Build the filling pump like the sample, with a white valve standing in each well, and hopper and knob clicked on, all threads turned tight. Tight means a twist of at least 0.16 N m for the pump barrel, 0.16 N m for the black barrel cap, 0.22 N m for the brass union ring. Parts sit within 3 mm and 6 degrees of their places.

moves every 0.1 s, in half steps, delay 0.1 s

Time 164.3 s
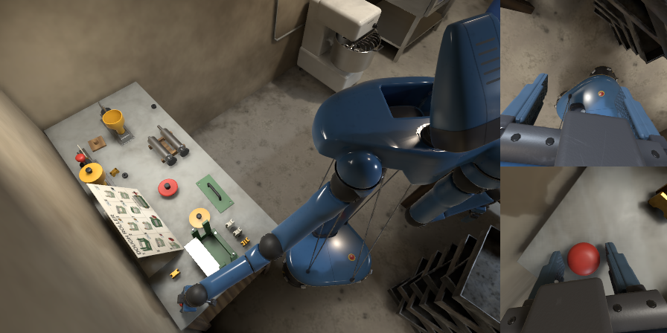C559 R435841283461592499496500600051e525772324 L768834386508600502474504404094e691804368

hold
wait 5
R500502500
hold
hold
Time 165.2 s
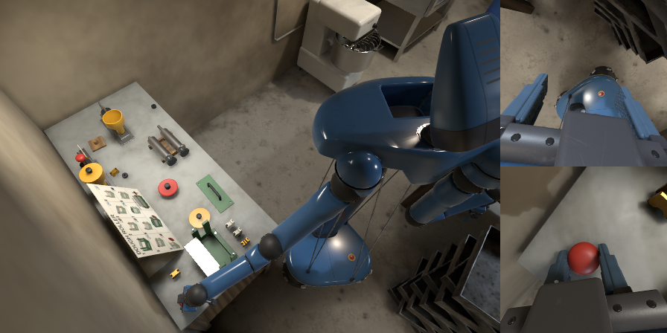C559 R435841283461592499496500600040e525772324 L768834386508600502474504404094e691804368

R499494502
R502480501500498500500
R513450501500488500500
R529424504500478500500
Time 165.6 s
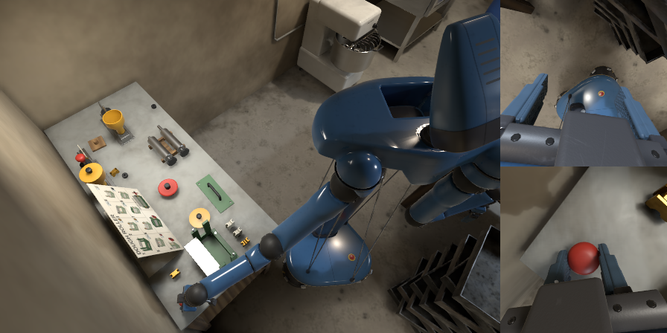C559 R436838283461592498494500600040e526773325 L768834386508600502474504404094e691804368

R541408508500472500500
R549402509500468500500
R551402508500468500500
R550408505501468498500
